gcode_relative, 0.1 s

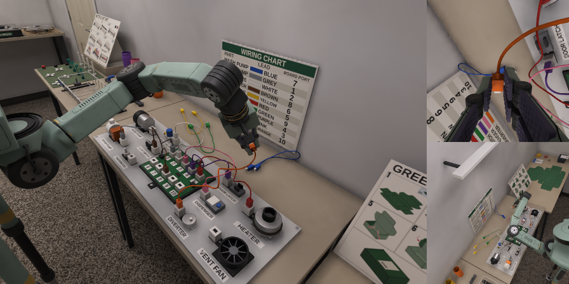R 712 -333 1051, 52 -1 -86, -75 48 -46, 15. Base. Camera 241 -679 1450, 56 60 -57, 74 -67 3

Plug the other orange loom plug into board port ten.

G91 G1 X-4.0 Y2.1 Z1.2 A-2.2 B-1.0 C3.2 S0.2
